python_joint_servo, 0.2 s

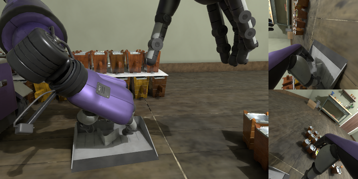R joints 58 15 -50 88 9 -76 49, 901 -104 294, 0 0 -100, 100 0 0, 168, tips 26 -18 216, 37 182 218, 7 183 219, -22 184 213, -49 181 180. L joints 54 -13 -82 45 -11 -89 57, 684 20 47, -9 67 -73, -99 3 14, 61, tips 27 -22 218, 27 -141 219, 11 -77 130, -18 -72 112, -37 -68 104. Torso joints 92. Camera 713 -553 333, 10 96 -25, 99 -10 -1
right.servo_j([1.005, 0.264, -0.877, 1.535, 0.159, -1.320, 0.856])
right.gripper.move(0.168)
right.move_thumb(0.026, -0.018, 0.216)
right.move_index(0.037, 0.182, 0.218)
right.move_middle(0.007, 0.183, 0.219)
right.move_ring(-0.022, 0.184, 0.213)
right.move_little(-0.049, 0.181, 0.180)
left.servo_j([0.934, -0.219, -1.424, 0.793, -0.198, -1.550, 1.003])
left.gripper.move(0.061)
left.move_thumb(0.027, -0.022, 0.218)
left.move_index(0.027, -0.141, 0.219)
left.move_middle(0.011, -0.077, 0.130)
left.move_ring(-0.018, -0.072, 0.112)
left.move_little(-0.037, -0.068, 0.104)
torso.move(0.092)

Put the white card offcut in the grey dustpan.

left.servo_j([0.935, -0.217, -1.423, 0.800, -0.198, -1.554, 1.001])
left.move_index(0.027, -0.142, 0.219)
left.move_ring(-0.018, -0.071, 0.115)
left.move_little(-0.037, -0.069, 0.104)
